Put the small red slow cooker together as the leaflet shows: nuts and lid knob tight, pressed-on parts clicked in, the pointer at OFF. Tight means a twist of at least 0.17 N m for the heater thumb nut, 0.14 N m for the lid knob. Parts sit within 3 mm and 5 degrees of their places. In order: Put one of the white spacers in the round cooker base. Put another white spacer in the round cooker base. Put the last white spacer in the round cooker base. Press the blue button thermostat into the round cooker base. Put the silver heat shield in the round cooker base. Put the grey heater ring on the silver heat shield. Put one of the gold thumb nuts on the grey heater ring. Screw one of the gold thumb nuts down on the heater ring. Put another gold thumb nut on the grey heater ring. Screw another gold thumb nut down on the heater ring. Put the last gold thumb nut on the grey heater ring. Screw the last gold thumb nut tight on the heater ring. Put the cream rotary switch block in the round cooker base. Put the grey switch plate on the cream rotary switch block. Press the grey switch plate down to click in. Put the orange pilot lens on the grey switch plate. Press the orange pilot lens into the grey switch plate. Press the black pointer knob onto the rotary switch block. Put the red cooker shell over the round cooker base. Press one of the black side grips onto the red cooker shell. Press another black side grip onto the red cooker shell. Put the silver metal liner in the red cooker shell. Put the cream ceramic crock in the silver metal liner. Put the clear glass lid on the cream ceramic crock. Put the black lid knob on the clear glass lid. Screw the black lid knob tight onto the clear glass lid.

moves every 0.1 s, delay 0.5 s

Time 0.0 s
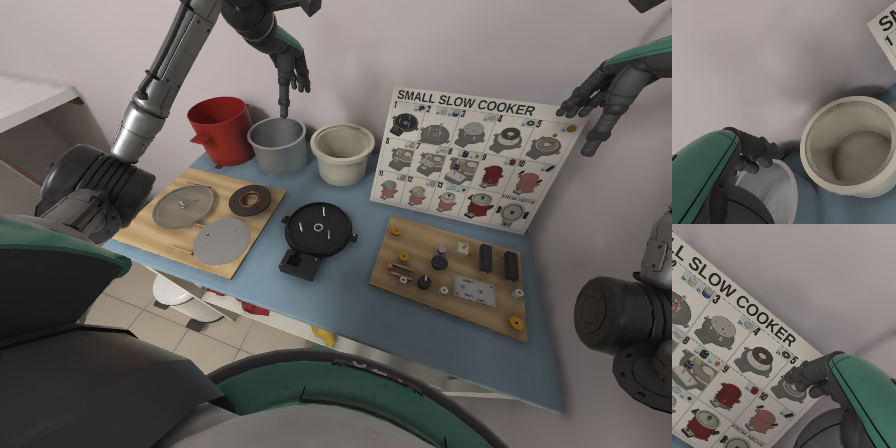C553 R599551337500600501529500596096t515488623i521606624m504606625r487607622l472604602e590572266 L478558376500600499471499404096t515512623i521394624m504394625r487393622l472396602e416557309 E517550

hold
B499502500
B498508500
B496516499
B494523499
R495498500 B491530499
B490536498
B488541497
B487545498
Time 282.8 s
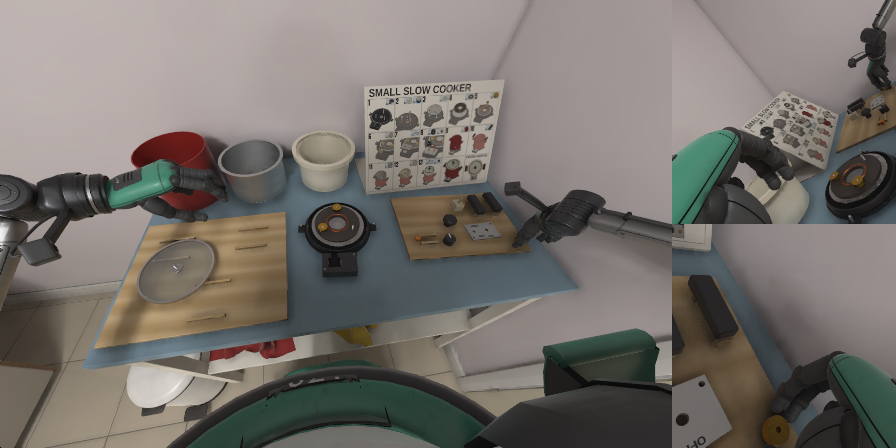C552 R625622335500600501580499560024t515527624i524567625m506566625r490540566l479539559e629536246 L442580323551582528428558462046t515484625i524423625m506423625r490460566l479461560e396586226 E491548

Rt500509497i499498499m500495498r500500498l500500499
Rt501513496i499497498m500494498r500500497l501500497
Rt501511497r500500497
Ri499495499m500494498r500500497l501501497
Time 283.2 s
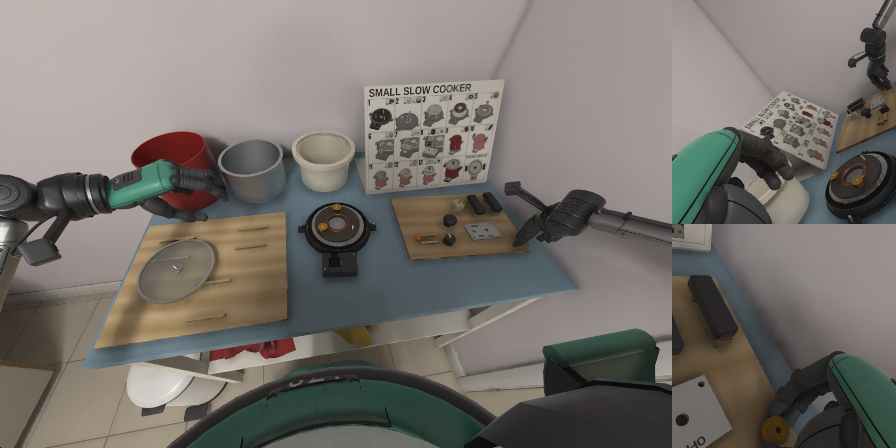C552 R625621335500600501580499560020t515528625i524563626m506564626r490540566l479539559e629536245 L442580323551582528428558462046t515484625i524423625m506423625r490460566l479461560e396586227 E491548

Rt500510498r500500497
Rr500500497l500500498
Rr500500497l500500498
R500498500t500511497l500500498
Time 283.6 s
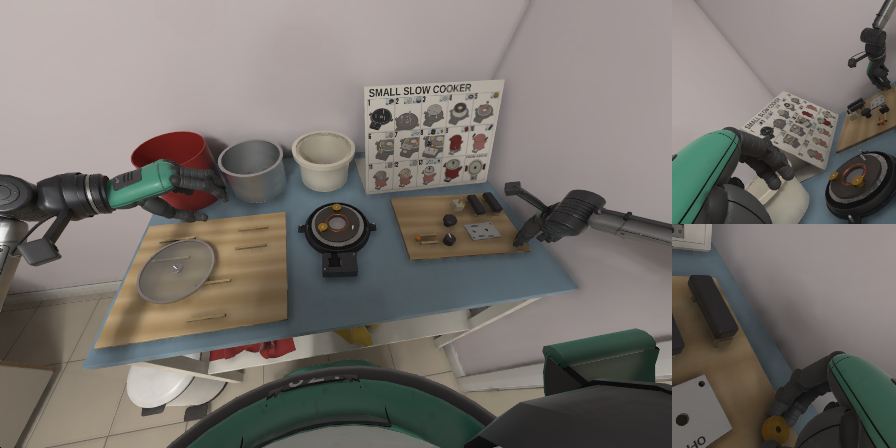C552 R625622335500600501580499560018t516530624i524563625m506563625r490540564l479539557e629536245 L442580323551582528428558462046t515484625i524423625m506423625r490460566l479461560e396586226 E491548

R498490500500498500500t500512497m500494498r500501497l500501498
R495482500500495500500i499494498l500501498
R487484501500488500500e500502487
R478492502500481500500m499493497r500501499l500501499e500503489
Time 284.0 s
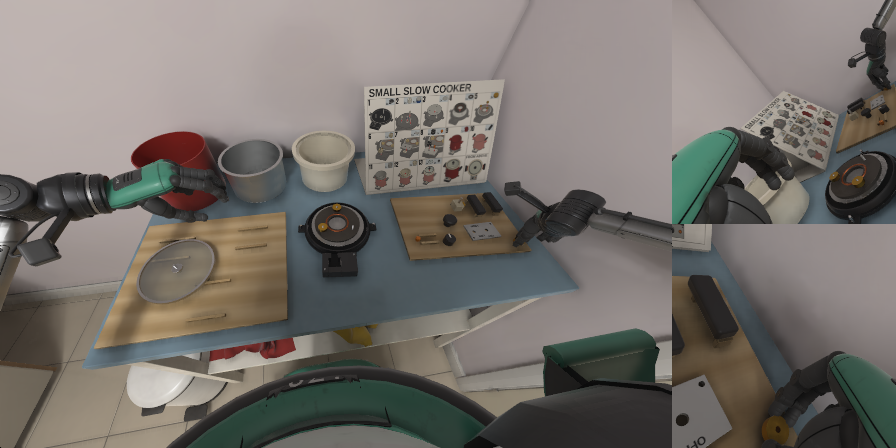C552 R625622335500600501580499560018t516530624i523563626m506563625r490540560l479540554e629536245 L442580323551582528428558462046t515484625i524423625m506423625r490460566l479461560e396586226 E491548

R470496502500475500500t500513496l500501499
R465497502500471500500
R463498502500468500500t500514496r499501499
R462498503500467500500
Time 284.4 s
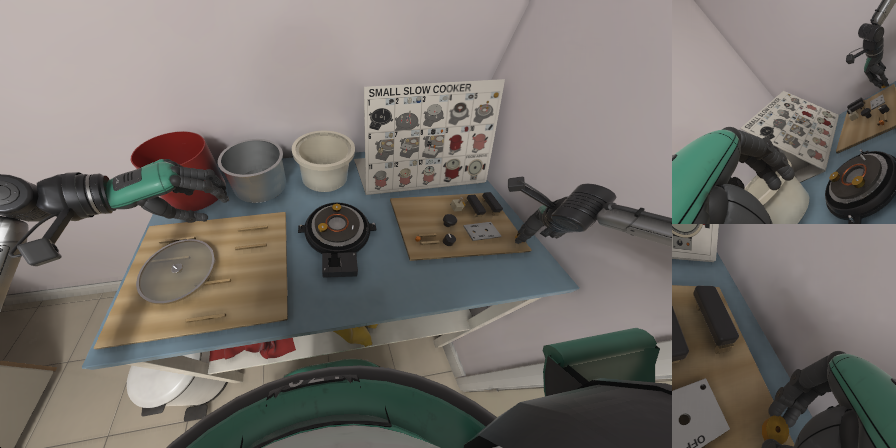C552 R623616335500600501574499567018t516530624i523563625m507563626r490541557l479541552e629537242 L442580323551582528428558462046t515484625i524423625m506423625r490460566l479461560e396586226 E491548

R461498503500467501500r499501499
R461497503500467501500
R462497502500467500500
R462497502500467500500
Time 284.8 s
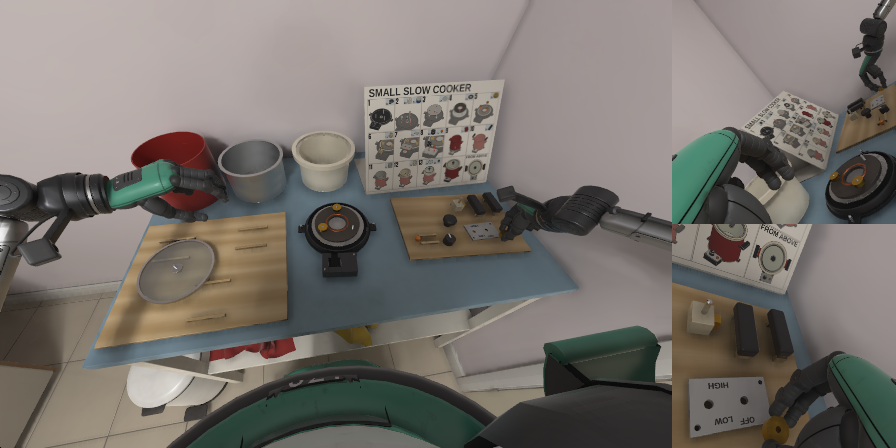C552 R608615336501600501540499592017t516530624i523563625m506562625r490542557l478542551e629536239 L442580323551582528428558462046t515484625i524423625m506423625r490460566l479461560e396586226 E491548

R462498502500467501500
R462498503500467501500
R462498503500466501500
R461497503499466501500
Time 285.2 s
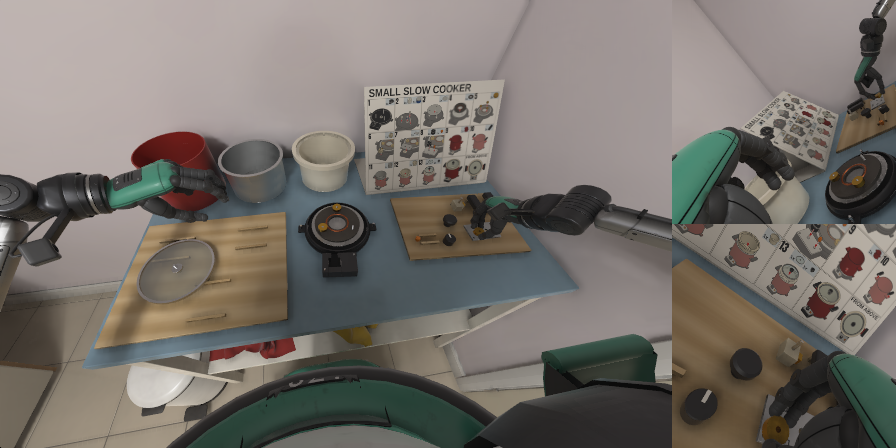C552 R592614337501600501491499600017t516531624i523563625m506562625r489542556l478542551e629535242 L442580323551582528428558462046t515484625i524423625m506423625r490460566l479461560e396586227 E491548

R461497503499467500500t499513496i499493498r500501500
R462498503500467500500
R462498503500467501500
R462497502500467501500e485501540
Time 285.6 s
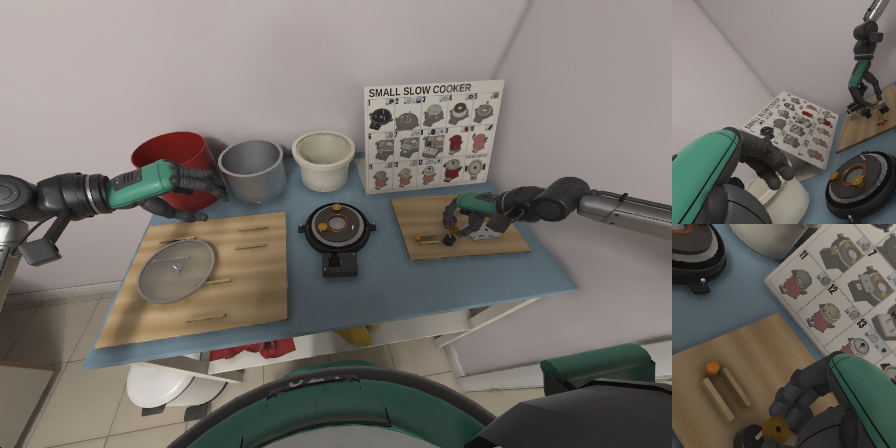C552 R575613339500600502445499583017t516531624i523563625m506562625r489543556l478542551e628534251 L442580323551582528428558462046t515484625i524423625m506423625r490460566l479461560e396586227 E491548

R462497502500467500500
R463497503500467500500
R462498502500467500500
R462497503500467501500
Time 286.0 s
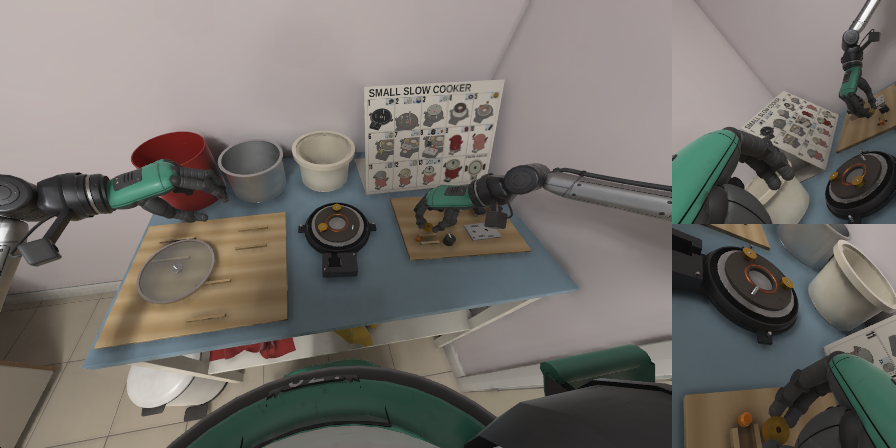C552 R558612340500600501412499547017t515530624i523563625m506563625r490543556l478542551e624536265 L442580323551582528428558461046t515484625i524423625m506423625r490460566l479461560e396586226 E491548

R462497503500467501500e465503541
R462497503500467500500
R463497503500468500500
R466498502500471500500
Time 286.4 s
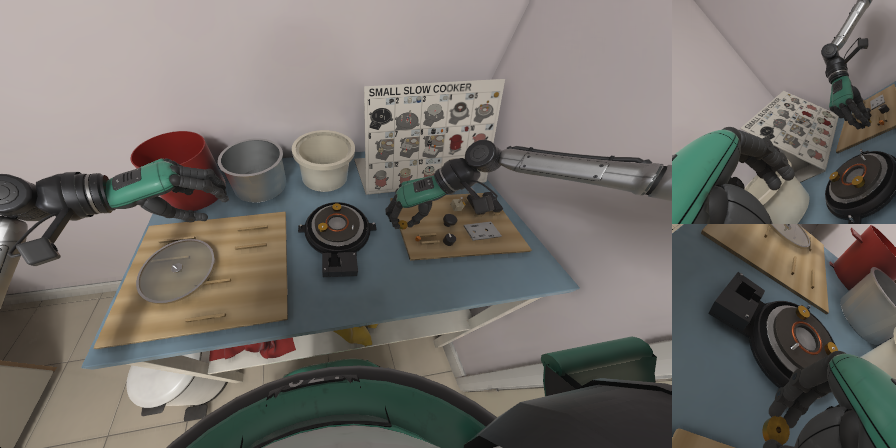C552 R542611341500600501400500499017t515530624i523563625m506563625r490543556l478542551e615536283 L442580323551582528428558461046t515484625i524423625m506423625r490460566l479461560e396586226 E491548

R471498502501475500500
R477498501501480500500
R484498501500486500500e475499512
R490499501500491500500
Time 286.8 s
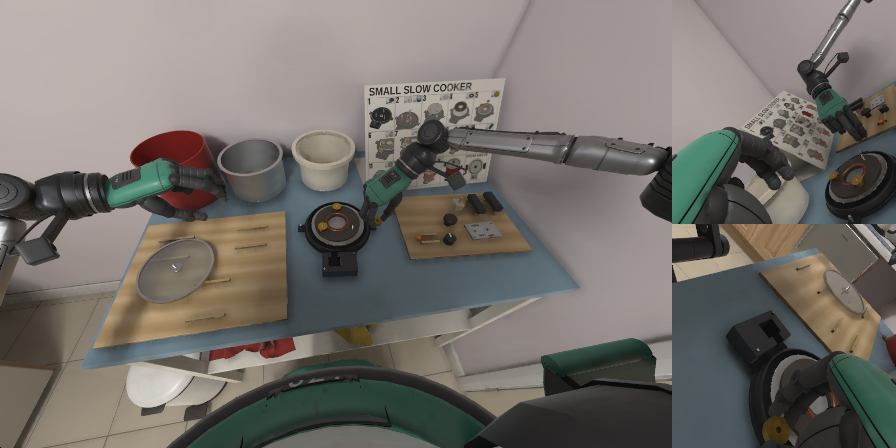C552 R525609342499600500413499451017t515530624i523563625m506563625r490543556l478542551e599538299 L442579323551582528428558461046t515484625i524423625m506423625r490460566l479461560e396586226 E491548

R495499501
R498500499500499500500
hold
hold
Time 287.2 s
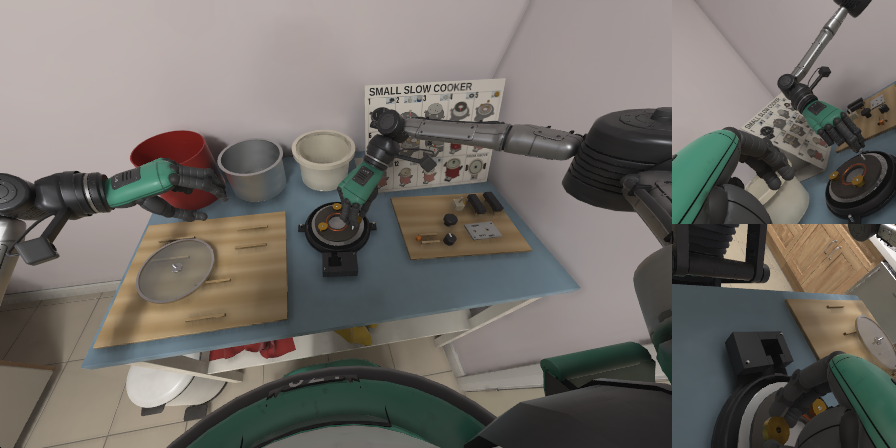C552 R515609343499600500432499427017t515530624i523563625m506563625r490543556l478542551e585540307 L442580323551582528428558461046t515484625i524423625m506423625r490460566l479461560e396586226 E491548

R502504499
R503507497501499501500
R503505497
hold
hold
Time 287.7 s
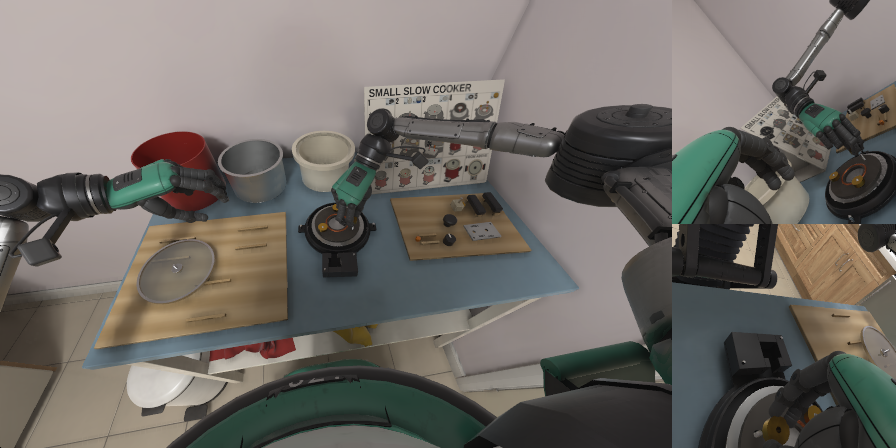C552 R513609343498600501435499424017t515530624i523563625m506563625r490543556l478542551e583540308 L442580323551582528428558461046t515484625i524423625m506423625r490460566l479461560e396586226 E491548

hold
R500501500
R500503500
R500505500499501501500
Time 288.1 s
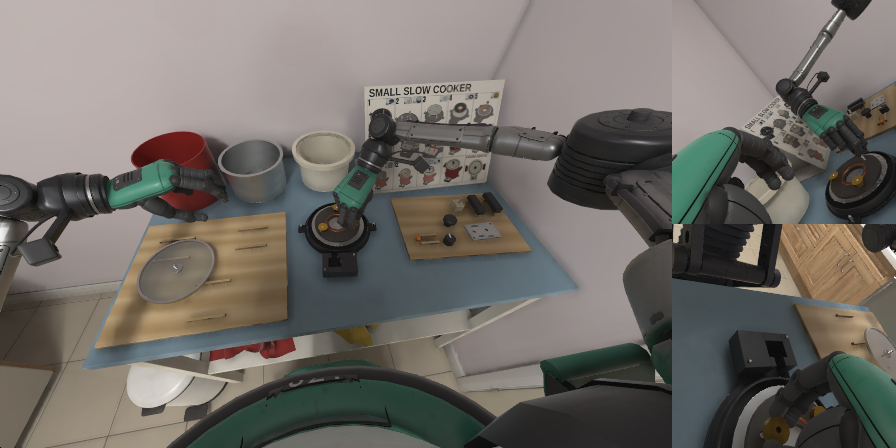C552 R514611343498600502435500424017t515530624i523563625m506563625r490543556l478542551e584541307 L442580323551582528428558462046t515484625i524423625m506423625r490460566l479461560e396586226 E491548

R500506500
R500506500500500500500
R500505500
R500504500
R500502500
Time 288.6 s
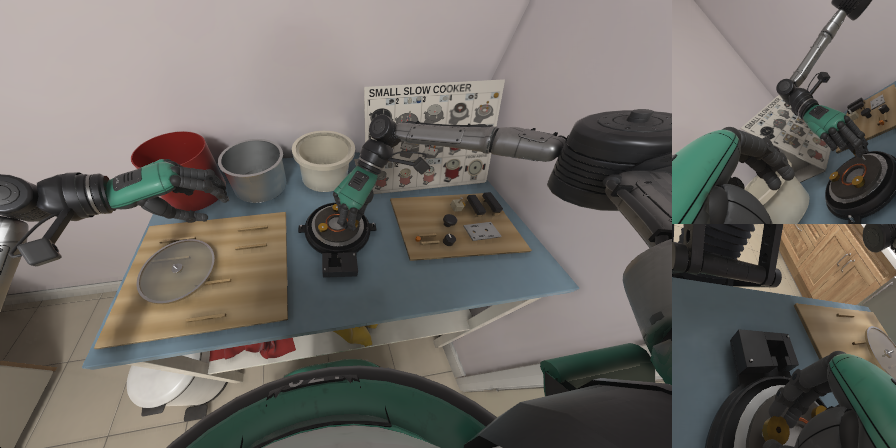C552 R514612343497600501435499424017t515530624i523563625m506563625r490543556l478542551e584541307 L442580323551582528428558462046t515484625i524423625m506423625r490460566l479461560e396586226 E491548

hold
hold
R500500501500502498500t500514496
R499500501499507497500
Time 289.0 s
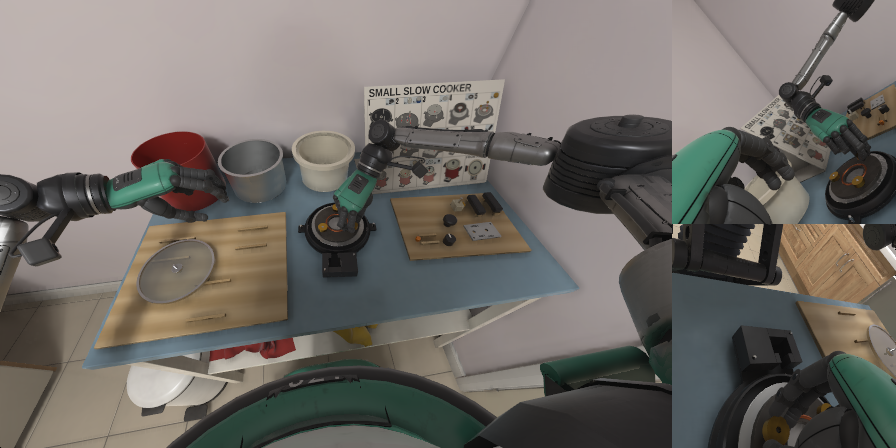C552 R514614343497600501435499424017t515530624i523563625m506563625r490543556l478542551e583543307 L442580323551582528428558461046t515484625i524423625m506423625r490460566l479461560e396586226 E491548

R500500501499526498500i499492498m500492498e518495493
R501501501500545499500t500515496
R502501500501553500500e541489478
R502501500501553500500
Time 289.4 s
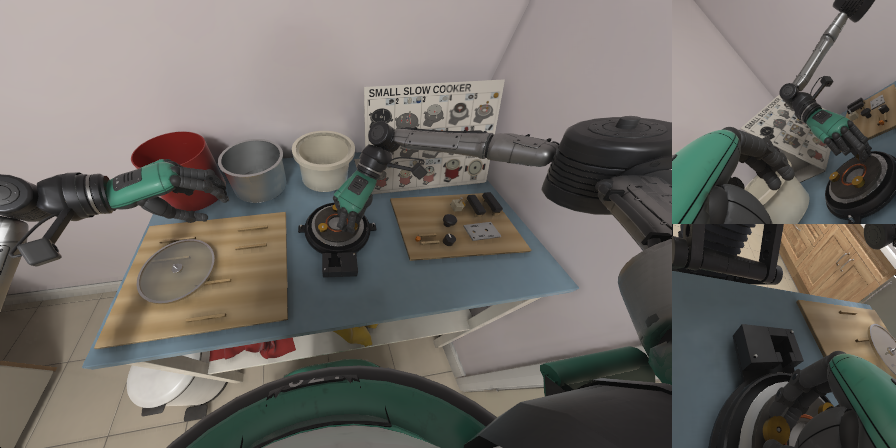C552 R514615343498600501434499425017t515531624i523563625m506563625r490543556l478542551e583543308 L442580323551582528428558462046t515484625i524423625m506423625r490460566l479461560e396586227 E491548

R502501500501544500500e523480485
R502502500500535500500
R502502500500530500500
R502502500500528500500e499475500
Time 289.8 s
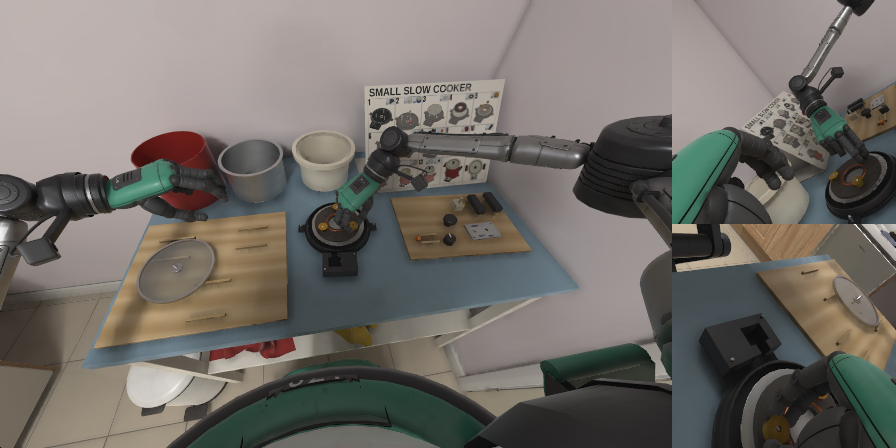C552 R514614343501600500404501471017t514531624i524563626m506563626r490543556l478542551e595539302 L442580323551581528428558462046t515484625i524423625m506423625r490460566l479461560e396586227 E491548

R503502499500527500500
R503502499500526499500t501513496i499491497
R502502499500525499500
R502502499500525499500t502513496i498491497m500490496
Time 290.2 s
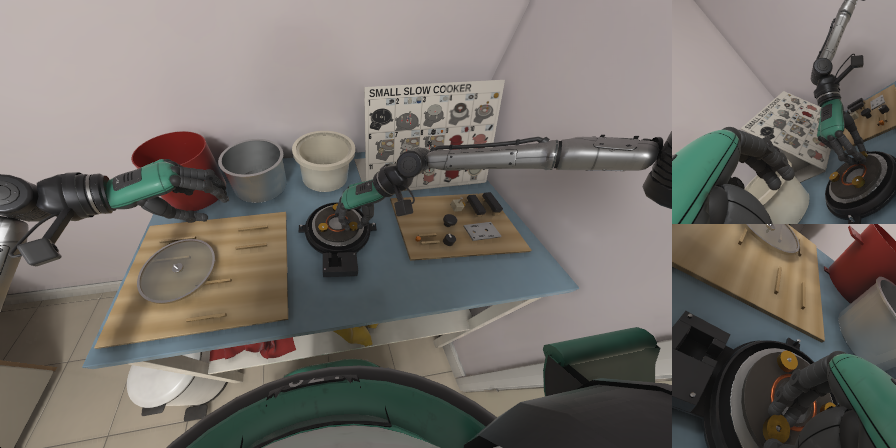C552 R515615343500600500404500527017t514531624i524563626m506563626r490543556l478542551e602532298 L442580323551581528428558462046t515484625i524423625m506423625r490460566l479461560e396586227 E491548

R502502499500531499500
R502502499501541499500e494518505
R502501499501549500500
R502501499501554500500e472514519
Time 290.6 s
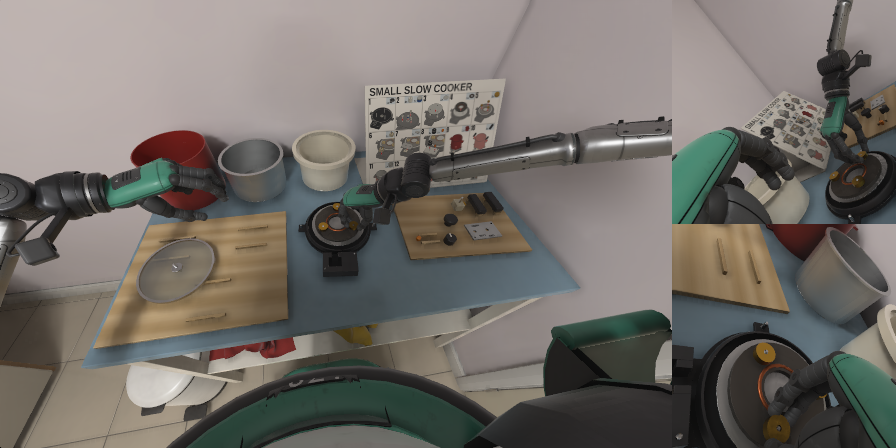C552 R515614342500600500421500561017t514532624i525563625m506564626r490543556l478542551e602526297 L442579323551581528428558462046t515484625i524423625m506423625r490460566l479461560e396586226 E491548

R502501499500556499500
R501501499500556499500e457514523
R501501499500550499500
R501500498500536499500t498514495m500493497
